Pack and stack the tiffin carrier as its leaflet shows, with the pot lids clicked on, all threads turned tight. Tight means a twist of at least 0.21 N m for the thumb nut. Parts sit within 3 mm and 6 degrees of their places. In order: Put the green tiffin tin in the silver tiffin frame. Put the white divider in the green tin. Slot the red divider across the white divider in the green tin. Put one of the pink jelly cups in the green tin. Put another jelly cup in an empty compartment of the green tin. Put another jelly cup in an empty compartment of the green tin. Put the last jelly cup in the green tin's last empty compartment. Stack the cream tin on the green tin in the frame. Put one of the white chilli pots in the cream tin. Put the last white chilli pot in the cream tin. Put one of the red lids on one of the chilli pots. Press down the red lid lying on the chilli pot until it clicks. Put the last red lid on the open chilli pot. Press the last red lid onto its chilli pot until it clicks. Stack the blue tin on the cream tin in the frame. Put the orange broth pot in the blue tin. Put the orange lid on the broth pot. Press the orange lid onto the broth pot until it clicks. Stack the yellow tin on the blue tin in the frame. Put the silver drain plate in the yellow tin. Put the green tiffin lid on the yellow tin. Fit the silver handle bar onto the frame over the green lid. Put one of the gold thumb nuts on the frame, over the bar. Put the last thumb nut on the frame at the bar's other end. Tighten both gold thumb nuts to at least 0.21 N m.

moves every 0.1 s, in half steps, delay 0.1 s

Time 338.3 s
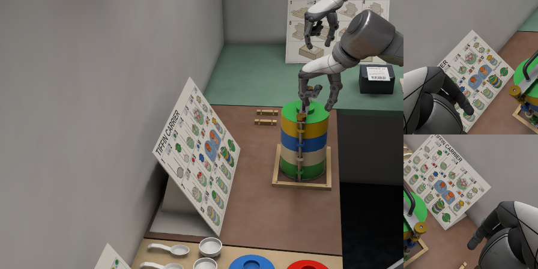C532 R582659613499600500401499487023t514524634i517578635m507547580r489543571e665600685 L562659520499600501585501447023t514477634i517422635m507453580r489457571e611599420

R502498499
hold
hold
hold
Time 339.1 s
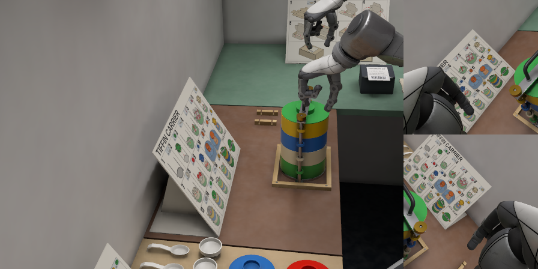C532 R582659613500600500401500487023t514524634i517578635m507547580r489543571e665600685 L562659520500600500585501447023t514477634i517422635m507453580r489457571e611599421

hold
L503498500
hold
hold
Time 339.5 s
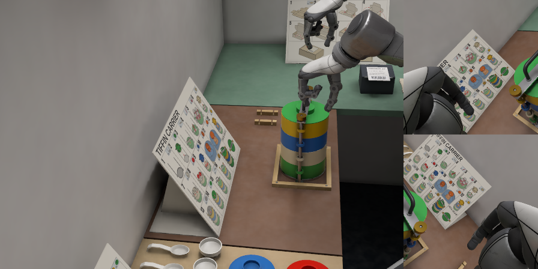C532 R582659613500600500401500487023t514524634i517578635m507547580r489543571e665600685 L562659520500600500585501447023t514477634i517422635m507453580r489457571e611599421

done
